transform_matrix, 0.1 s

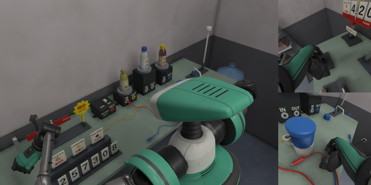R 451 -419 13, 31 10 -95, 30 -95 0, 14, tips 17 27 107, 17 67 108, 6 44 74, -10 40 66, -22 39 60. L 518 444 182, 29 0 -96, 1 -100 0, 14, tips 18 -26 106, 17 -68 108, 6 -43 74, -10 -40 66, -21 -39 60. Base. Camera -269 542 1012, 60 -55 -58, -69 -73 -1
right matrix: 0.903 0.298 0.311 0.451 0.283 -0.955 0.095 -0.419 0.325 0.002 -0.946 0.013; gripper: 0.014; thumb: 0.017 0.027 0.107; index: 0.017 0.067 0.108; middle: 0.006 0.044 0.074; ring: -0.010 0.040 0.066; little: -0.022 0.039 0.060
left matrix: 0.957 0.012 0.289 0.518 0.011 -1.000 0.004 0.444 0.289 -0.001 -0.957 0.182; gripper: 0.014; thumb: 0.018 -0.026 0.106; index: 0.017 -0.068 0.108; middle: 0.006 -0.043 0.074; ring: -0.010 -0.040 0.066; little: -0.021 -0.039 0.060
base: 0.000 0.000 0.000

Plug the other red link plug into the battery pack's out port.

right matrix: 0.903 0.298 0.311 0.450 0.282 -0.955 0.095 -0.420 0.325 0.002 -0.946 0.008; thumb: 0.017 0.026 0.107; ring: -0.010 0.041 0.066; little: -0.021 0.040 0.060
left gripper: 0.015; thumb: 0.018 -0.027 0.106; index: 0.017 -0.068 0.107; little: -0.022 -0.039 0.059
